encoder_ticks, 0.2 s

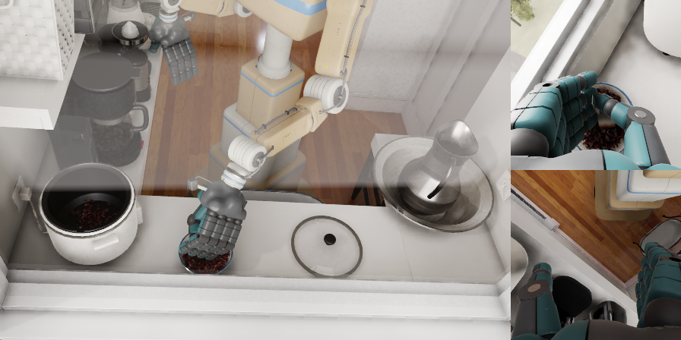R joints -10 -4 124 -5 -115 -95, 305 -241 43, 0 0 -100, 0 100 0, 156, tips 0 -96 181, 43 93 184, 14 93 184, -14 93 184, -43 93 184. L joints 27 25 66 12 -48 74, 741 445 98, 72 17 -68, -15 -91 -39, 0, tips 0 11 177, 43 -8 183, 14 -8 183, -14 -8 183, -43 -8 183. Torso joints 734. Camera 1168 918 1166, -51 -40 -76, -72 69 12
1940,1998,3462,1995,740,962,156,0,-96,181,43,93,184,14,93,184,-14,93,184,-43,93,184,2361,2331,2797,2190,1503,2885,0,0,11,177,43,-8,183,14,-8,183,-14,-8,183,-43,-8,183,734

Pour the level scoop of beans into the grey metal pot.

1940,1998,3462,1996,740,962,156,0,-96,181,43,93,184,14,93,184,-14,93,184,-43,93,184,2360,2330,2797,2188,1505,2885,0,0,-5,169,43,0,179,14,2,179,-14,1,179,-43,0,179,734
